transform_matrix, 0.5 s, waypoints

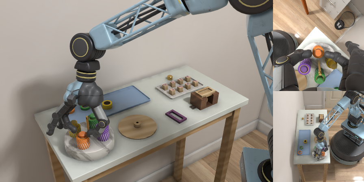R 700 53 93, 7 30 -95, 99 -10 4, 36, tips 0 -31 158, 30 95 176, 0 28 161, -30 95 176. Camera 368 702 676, 19 -83 -52, -98 -22 -1
matrix: 0.082 0.994 0.067 0.700 0.950 -0.098 0.297 0.053 0.302 0.039 -0.953 0.093; gripper: 0.036; thumb: 0.000 -0.031 0.158; index: 0.030 0.095 0.176; middle: 0.000 0.028 0.161; ring: -0.030 0.095 0.176

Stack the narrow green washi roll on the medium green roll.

matrix: 0.458 0.872 0.173 0.715 0.839 -0.488 0.239 0.005 0.293 0.036 -0.955 0.142; gripper: 0.041; thumb: 0.000 -0.034 0.158; index: 0.030 0.124 0.158; middle: 0.000 0.031 0.161; ring: -0.030 0.124 0.158
